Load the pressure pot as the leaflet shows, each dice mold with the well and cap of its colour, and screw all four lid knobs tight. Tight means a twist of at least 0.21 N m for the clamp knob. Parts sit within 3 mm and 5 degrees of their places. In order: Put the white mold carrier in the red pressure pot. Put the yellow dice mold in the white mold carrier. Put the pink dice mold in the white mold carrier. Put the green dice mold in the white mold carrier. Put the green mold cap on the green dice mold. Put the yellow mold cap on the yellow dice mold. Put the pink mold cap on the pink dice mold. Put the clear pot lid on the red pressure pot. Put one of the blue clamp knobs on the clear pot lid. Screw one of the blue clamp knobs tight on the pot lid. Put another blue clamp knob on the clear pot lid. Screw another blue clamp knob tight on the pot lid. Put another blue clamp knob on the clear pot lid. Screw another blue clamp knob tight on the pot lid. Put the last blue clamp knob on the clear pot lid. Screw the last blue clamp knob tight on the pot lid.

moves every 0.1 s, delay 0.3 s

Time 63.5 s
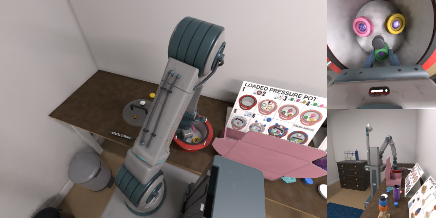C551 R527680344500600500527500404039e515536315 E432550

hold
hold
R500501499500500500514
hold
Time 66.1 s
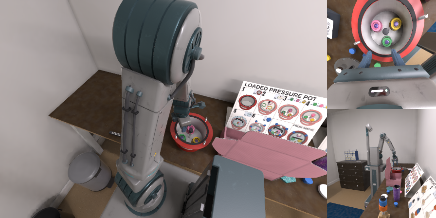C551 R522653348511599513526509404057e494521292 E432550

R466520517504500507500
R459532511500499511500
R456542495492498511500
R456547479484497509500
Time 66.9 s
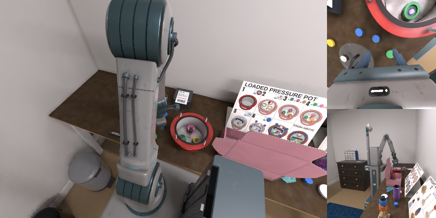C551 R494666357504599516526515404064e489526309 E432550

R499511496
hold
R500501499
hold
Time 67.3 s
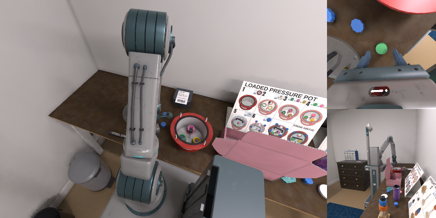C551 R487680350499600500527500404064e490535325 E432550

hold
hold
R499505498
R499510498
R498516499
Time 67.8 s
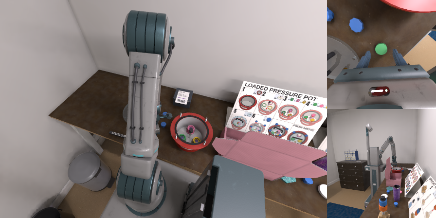C551 R487680350499600500528500404064e490535326 E432550

R498520499
R498518499
R499512499500500499500
R500506499
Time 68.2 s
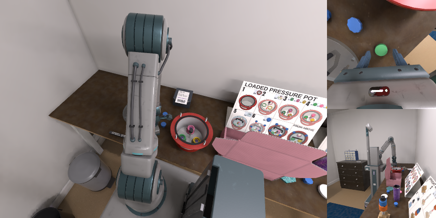C551 R487684350499600500528500404064e488538330 E432550

hold
R499502498
R499502498500500500460
R499501498500500500460
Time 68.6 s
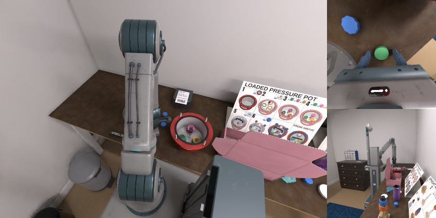C551 R486689351500600500528500404064e484542335 E432550

R500501498500500500460
R500501498500500500490
R499502498500500500490
R499502499500500500490
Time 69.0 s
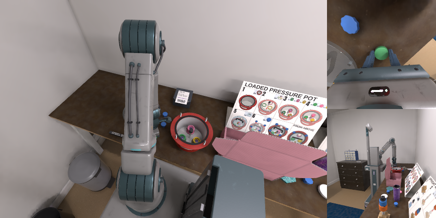C551 R486689351500600500528500404039e484542335 E432550

hold
R500501498
hold
hold
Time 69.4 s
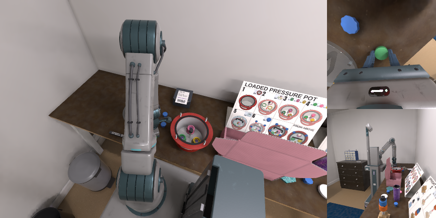C551 R486689351500600499528500404038e485542336 E432550

hold
R499495499
R500486499501500500500
R503474504503499500500
R507465512507498500500
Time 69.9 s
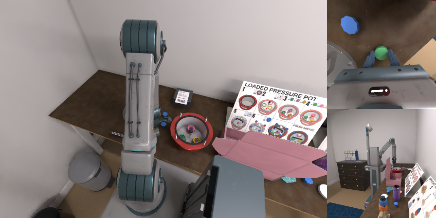C551 R486689351500600499528500404038e485542335 E432550

R517461526514496500500
R526461535519495499500
R530464532518497499500
R530468521514500499500
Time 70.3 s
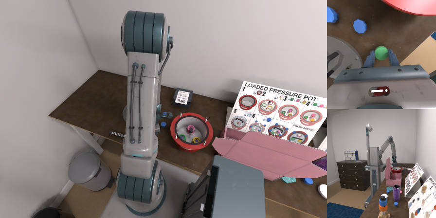C551 R488678353500600504529504404038e489534324 E432550

R530472508509503499500
R529475497504505499500
R531478485500507498500
R535480475496508497500
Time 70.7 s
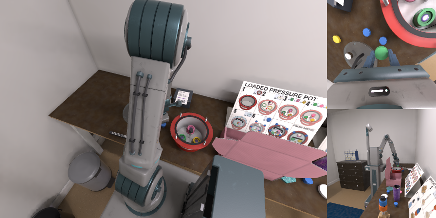C551 R500663366500596528533526409038e496526307 E432550

R537485464489506498500e510499482
R537491458483502501500e516502490
R531500461481498504500
R524507468482496505500
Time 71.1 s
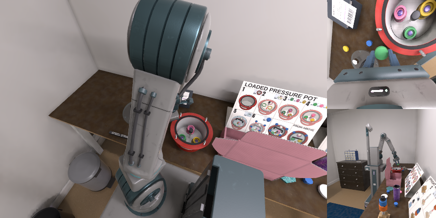C551 R513653361506596528526526407038e500523292 E432550

R515513480488497503500
R506514491
R500509496
R499503498
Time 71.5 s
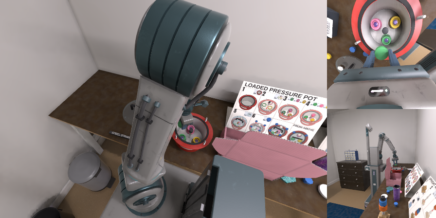C551 R525652346502600504526503404038e505523288 E432550

hold
hold
hold
hold
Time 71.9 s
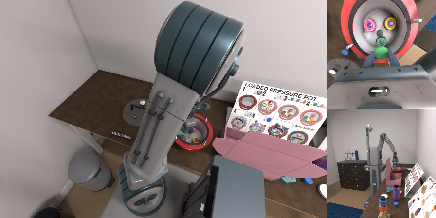C551 R527656344501600500527499404038e509525291 E432550

hold
R500499498
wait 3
R500505498
R500513498
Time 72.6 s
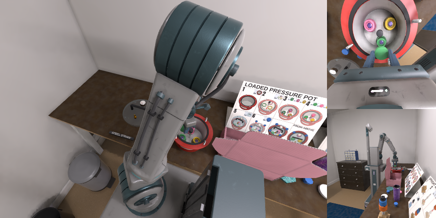C551 R527656343501600500527499404038e509525291 E432550

R500525499500500501500
R500535499
R500537499
R500533498
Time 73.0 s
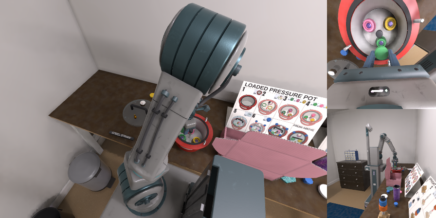C551 R527659343501600500527500404038e511526292 E432550

R500524498
R500516499
R500511499
R499509499
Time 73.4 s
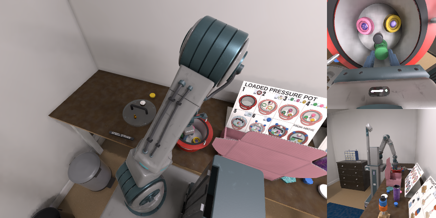C551 R527674343500600499527499404038e519533304 E432550

hold
hold
R500501498
hold
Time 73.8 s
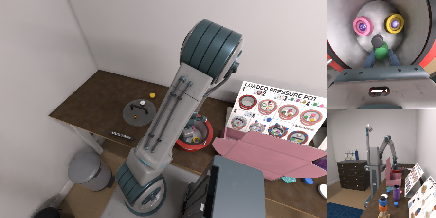C551 R527678343500600500527500404038e520536310 E432550

hold
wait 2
R499502499
hold
hold
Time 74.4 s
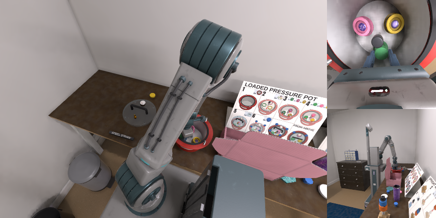C551 R527678343500600500527500404038e520536310 E432550

R500502498
hold
R500502498500500500516
hold
R500501499
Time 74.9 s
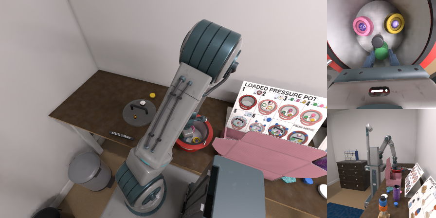C551 R527678343500600500527500404038e521536310 E432550

hold
hold
hold
R499493499
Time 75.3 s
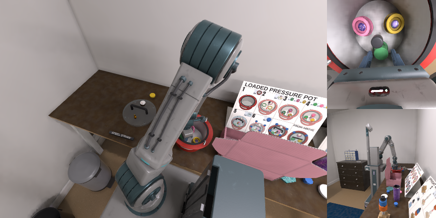C551 R527678343500600500527500404054e521536310 E432550

R499484498
R500470498
R500459499501501500500
R499458505503504498500
R497463513506509497503
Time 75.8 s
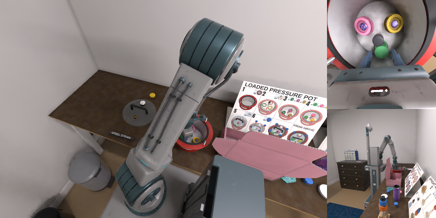C551 R527675343500600500527500404054e520534307 E432550

R494470531513519496500
R493475544520527495500
R490480547522528497500
R489485543521525500500
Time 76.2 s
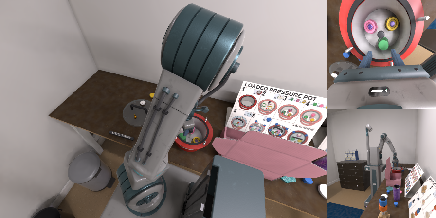C551 R527659346503600504521503402057e510526294 E432550

R489490538518521502500
R488493534516517504500
R485496534515516507500
R482499536514516510503
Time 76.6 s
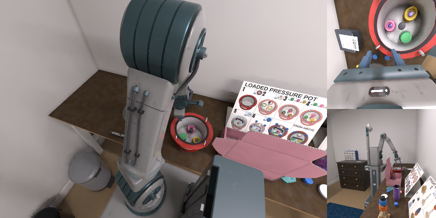C551 R523650365515595529484531406057e497523295 E432550

R475503544515517516500
R468507553516518521500e512519544
R465513557514519524500
R463519558510519525504
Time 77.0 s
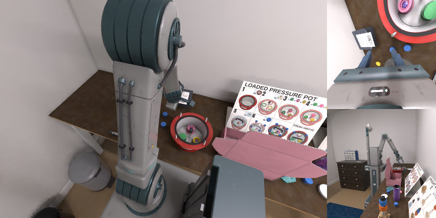C551 R518648381516588545458547422060e490524302 E432550

R465524556504521525500
R467527554497524523500
R468530548486527521500
R468532541477529518500
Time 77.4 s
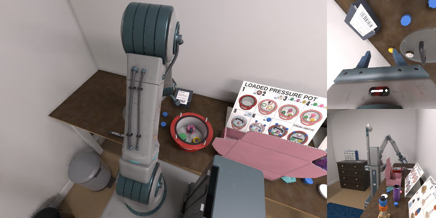C551 R505652405504580559425542448064e493531318 E432550

R471530532472529514500
R473527525470527509500
R478526517472523505500
R484525511477518502500
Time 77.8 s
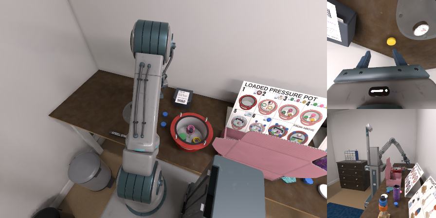C551 R493665426500590544403510479064e490545338 E432550

R491523505485511501500
R496519501493505500500
R499511498498502500500
hold
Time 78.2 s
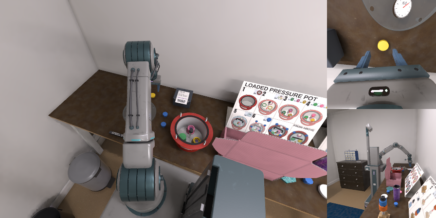C551 R484676435500600506401499513064e478565355 E432550

R500500499
hold
hold
hold
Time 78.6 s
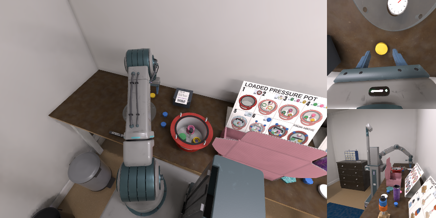C551 R483681436500600500402500518064e477572358 E432550

hold
hold
hold
R500499498
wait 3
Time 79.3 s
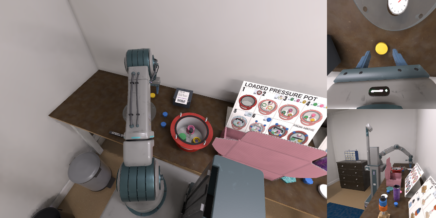C551 R483681436500600500402500518064e477572358 E432550

R499504498
R499509498
R499515498
R500518498
R500516498
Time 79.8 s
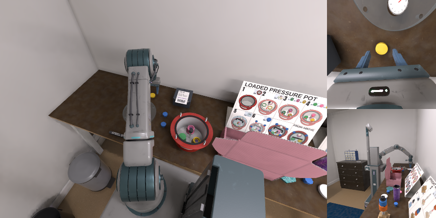C551 R483681436500600500402500518064e477572358 E432550

R500511498
R500506498
hold
hold
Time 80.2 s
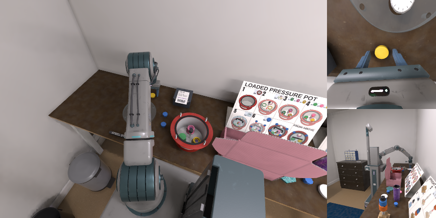C551 R483688436500600500402500518064e477576360 E432550

R500500498500500500460
R499500498500500500460
R499500498500500500460
R500500498500500500490
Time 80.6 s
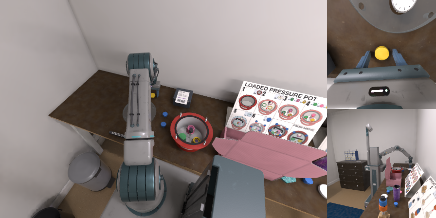C551 R483689436500600500402500518060e477577361 E432550

R500500499500500500490
R500500499501500500490
hold
R500500498500500500500
hold
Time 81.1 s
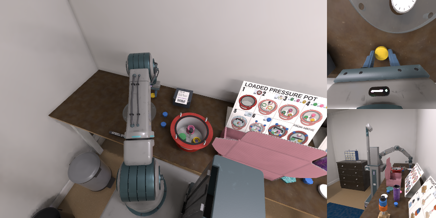C551 R483689436500600500402500518038e477577361 E432550

hold
hold
R499493498
R500486498501500500500
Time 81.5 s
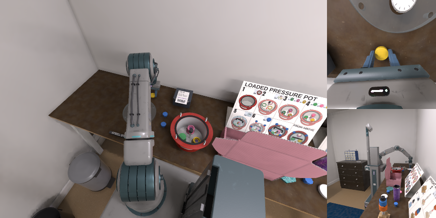C551 R483689436500600500402500518038e478577361 E432550

R503477496504503499500
R508473493509506498500
R516473487516512497500
R523476482523517497500
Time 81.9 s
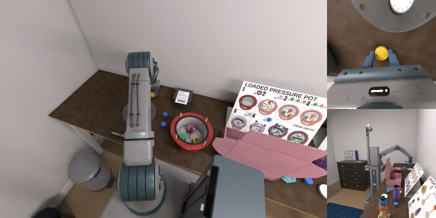C551 R483686436500600500402500518038e477575360 E432550

R529478477527521498500
R533479472529523500500
R538478466529525502500
R543476460527526504500
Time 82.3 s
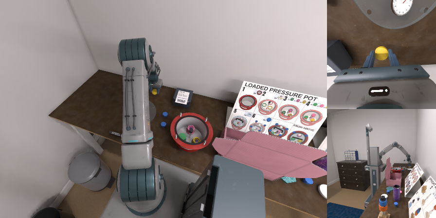C551 R489675431505597522406498533038e476557350 E432550

R543476456521526507500e529481479
R543477453516525509500
R541478451510524509500
R541480448507524509500
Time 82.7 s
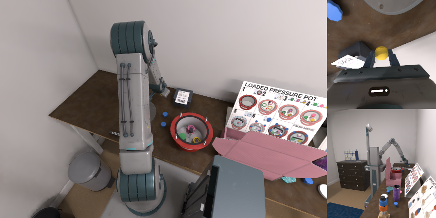C551 R504666418517581556423476559038e480542336 E432550

R540483447504525509500
R539485445503526511500
R537488443500527514500
R535491441498528518500
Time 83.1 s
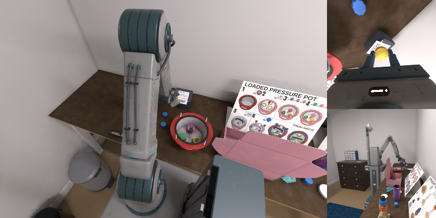C551 R521656397529574561452456576038e489532321 E432550

R531495439493530523500
R526498438488532527500
R521500442484533529500
R516503446481531529500e502507522
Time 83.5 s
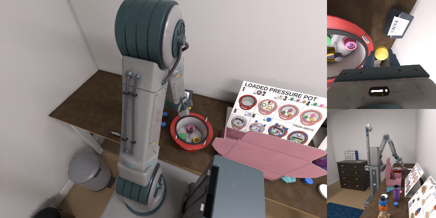C551 R536651373535579549495449586038e494525305 E432550

R512507455481526524500
R509510464483521518500
R505513479489513510500
R502514491494505504500
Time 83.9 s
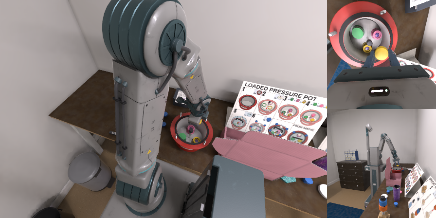C551 R545650349515597519551476582038e493523298 E432550

R501509496
R500503498
hold
hold
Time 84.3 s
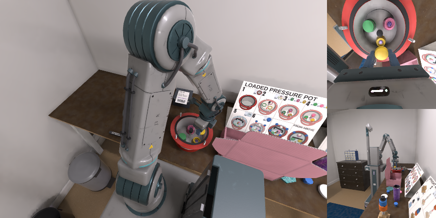C551 R547655338500600500570500571038e497527307 E432550

hold
R499507499
R499514499
R499526499
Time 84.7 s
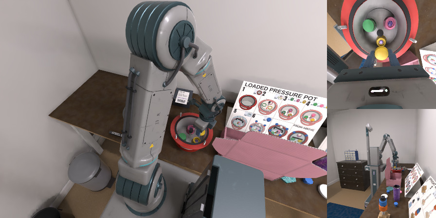C551 R547655338500600499570500572038e497527308 E432550

R499535499
R499538499
R499535498
R499526498
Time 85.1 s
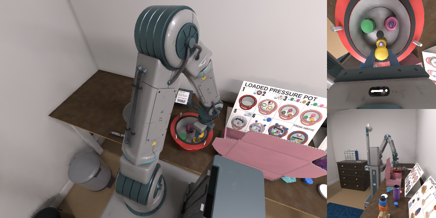C551 R546663338500600499570501572038e500529312 E432550

R500517498
R500511498
R500508498
R499505499500501500500
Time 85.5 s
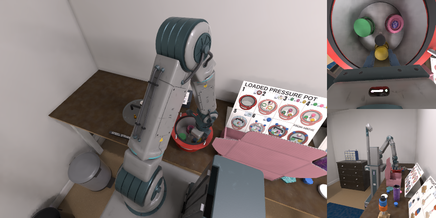C551 R546676338500600499570500572038e509536320 E432550

R499503499
hold
hold
R499502498500500501516
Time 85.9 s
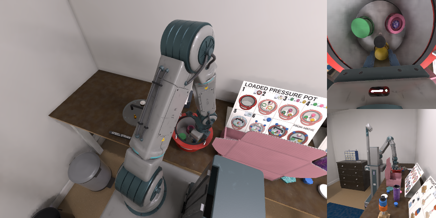C551 R546678339500600500570500571038e511538321 E432550

R499501498
hold
R500500499
hold
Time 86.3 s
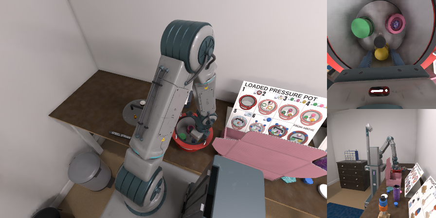C551 R546678338500600500570500571054e511538321 E432550

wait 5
R500502498
hold
hold
hold
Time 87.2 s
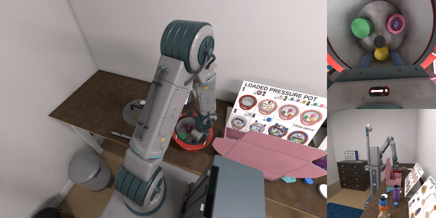C551 R546678339500600500570501571054e511538321 E432550

R499494499
R499486499
R499472499
R500460499501499499500
R501457503503494497500
